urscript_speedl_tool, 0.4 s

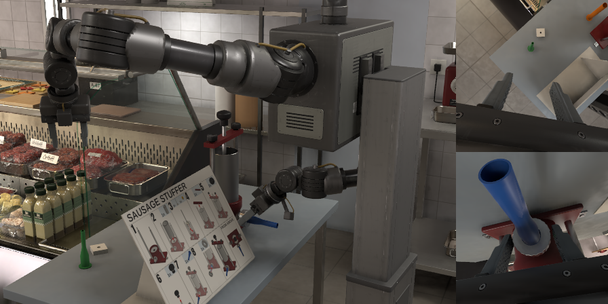R 57 786 1857, -62 72 30, -45 -2 -89, 62. L -387 429 1494, -5 93 37, 99 0 14, 60. Base. Camera 842, 0 29 96, 100 0 0

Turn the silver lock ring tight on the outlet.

speedl(in_tool([0.004, 0.004, 0.000, 0.91, 0.02, -0.87]), a=5) # right
rq_move(112) # right
speedl(in_tool([0.000, 0.000, 0.000, 0.00, 0.00, 0.00]), a=5) # left
rq_move(117) # left
set_base([0.000, 0.000, 0.000])
